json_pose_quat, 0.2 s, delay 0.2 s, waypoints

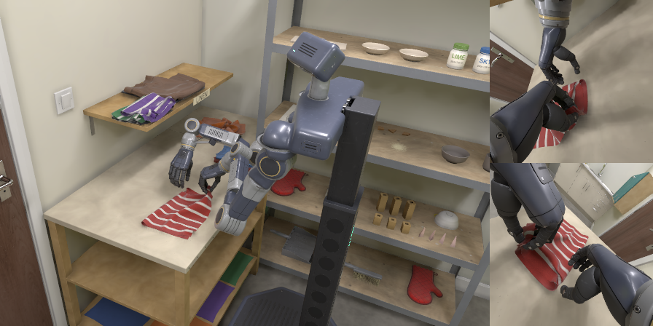R 541 -23 862, -1 6 -100, -11 99 6, 46, tips 15 17 124, 21 77 125, 4 77 125, -13 78 122, -28 80 109. L 424 -28 865, 5 1 -100, -97 -22 -5, 1, tips 15 -38 123, 21 -55 125, 4 -54 125, -13 -50 122, -28 -51 109. Base. Camera -221 1254 1837, 31 -80 -50, -91 -40 7
{"right": {"position": [0.541, -0.023, 0.862], "rotation": [0.002, 0.057, -0.998, -0.032], "gripper": 0.046, "thumb": [0.015, 0.017, 0.124], "index": [0.021, 0.077, 0.125], "middle": [0.004, 0.077, 0.125], "ring": [-0.013, 0.078, 0.122], "little": [-0.028, 0.080, 0.109]}, "left": {"position": [0.424, -0.028, 0.865], "rotation": [0.022, -0.782, 0.623, -0.016], "gripper": 0.001, "thumb": [0.015, -0.038, 0.123], "index": [0.021, -0.055, 0.125], "middle": [0.004, -0.054, 0.125], "ring": [-0.013, -0.050, 0.122], "little": [-0.028, -0.051, 0.109]}, "base": [0.000, 0.000, 0.000]}

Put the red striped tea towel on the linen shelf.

{"right": {"position": [0.540, -0.029, 0.860], "rotation": [0.002, 0.057, -0.998, -0.036], "thumb": [0.014, 0.016, 0.125]}, "left": {"rotation": [0.015, -0.782, 0.623, -0.014], "gripper": 0.000, "thumb": [0.016, -0.047, 0.121], "index": [0.020, -0.049, 0.123], "middle": [0.004, -0.052, 0.124], "ring": [-0.013, -0.050, 0.121], "little": [-0.028, -0.052, 0.109]}}
